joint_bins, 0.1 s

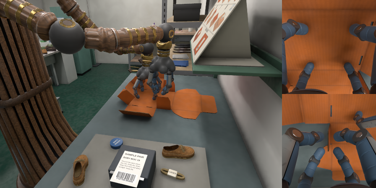R joints 10 62 -76 65 62 -92 9, 747 29 119, -7 0 -100, 73 68 -5, 36, tips 0 -28 179, 27 0 179, 0 28 179, -28 0 179. L joints 45 37 -79 92 37 -98 -10, 650 178 21, 0 0 -100, -68 74 -1, 120, tips 0 69 178, 70 0 179, 0 -70 179, -71 -1 179. Torso joints 472. Base. Camera 855 -794 500, -22 87 -44, 97 23 -4

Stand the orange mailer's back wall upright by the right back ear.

125 129 129 121 129 129 124 47 128 128 128 128 128 128 128 128 128 128 128 128 128 128 128 128 128 128 128 157 128 128 128 128 128 128 128 128 128 128 128 128 128 128 128 128
